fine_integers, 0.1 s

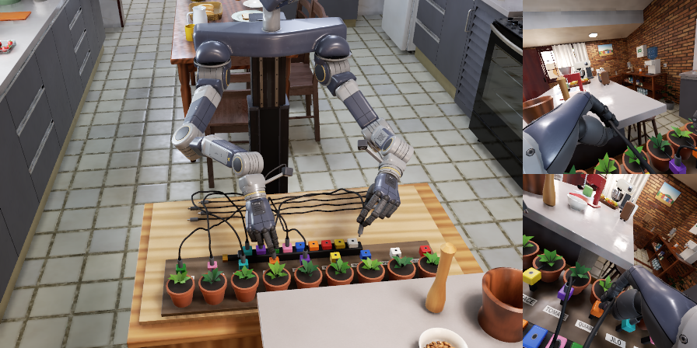R 740 -75 145, 15 20 -97, 99 -2 15, 0, tips 14 37 125, 23 45 124, 7 54 127, -10 42 57, -22 41 52. L 774 155 247, 37 -57 -74, -89 3 -46, 0, tips 15 -39 124, 23 -48 125, 6 -56 126, -10 -43 58, -22 -41 52. Base. Camera 1816 -194 1125, -82 7 -56, 9 100 -2
74023,-7458,14534,-21800,-21747,-3901,0,1429,3660,12517,2290,4461,12372,734,5373,12684,-1032,4239,5734,-2165,4113,5218,77350,15546,24657,18229,-21864,11040,0,1495,-3887,12428,2312,-4837,12471,601,-5559,12577,-995,-4262,5766,-2182,-4144,5222,0,0,0

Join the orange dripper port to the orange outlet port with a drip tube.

73919,-7088,13676,-22686,-23008,-3053,0,1543,4710,12213,2266,4391,12383,610,4716,12364,-1058,4269,5787,-2128,4116,5222,77386,15612,24647,18231,-21856,11037,0,1531,-4637,12170,2256,-4642,12398,633,-5151,12380,-1006,-4274,5750,-2153,-4149,5249,-3,0,1
